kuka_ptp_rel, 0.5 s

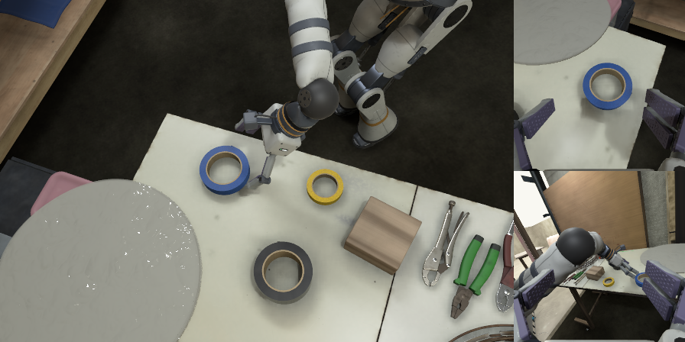R joints 144 59 96 144 63 17 74, 325 27 340, 30 95 -7, 90 -31 -30, 120. L joints 147 -19 -62 102 -73 73 -104, 558 337 95, 60 -19 -78, -31 -95 0, 120. Torso joints 319. Camera 630 749 921, -9 -41 -91, -91 41 -10

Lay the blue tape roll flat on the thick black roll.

R: PTP_REL {A1 0.21, A2 0.00, A3 -0.02, A4 -0.04, A5 0.22, A6 -0.01, A7 -0.08}
L: PTP_REL {A1 0.85, A2 2.87, A3 9.99, A4 -9.60, A5 -7.28, A6 -10.77, A7 6.23}
